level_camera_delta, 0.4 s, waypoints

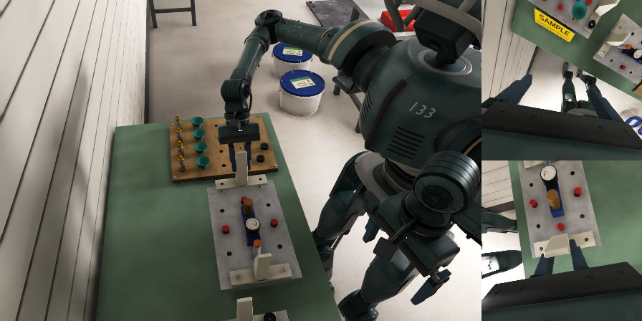R 12 747 706, 9 87 -49, -98 0 -17, 30. L 260 549 299, 0 100 0, -41 0 91, 110. Base. Camera 902, 1 72 70, 100 -2 0

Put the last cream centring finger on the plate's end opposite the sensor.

R500519500500500500491 L500500500 B500500500
